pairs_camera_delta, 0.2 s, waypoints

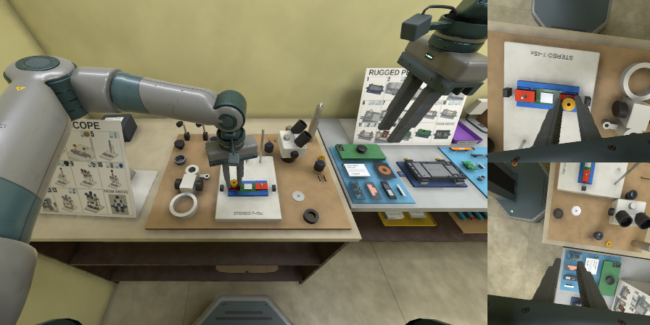R 324 -70 420, 0 67 74, 0 -74 67, 31. L -32 62 606, 0 67 74, -97 19 -18, 25. Base. Head 0 48. Camera 566, 0 -67 -74

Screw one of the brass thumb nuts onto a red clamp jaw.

R: position x=+0 y=+0 z=+0 rotation rx=+0.1 ry=+0.1 rz=-0.1 | L: position x=+1 y=+1 z=+1 rotation rx=-0.1 ry=+19.0 rz=+20.8 grip=-10 | base forward=+1 left=-1 turn_left=+0.0 | head pan=-0.1 tilt=+0.0
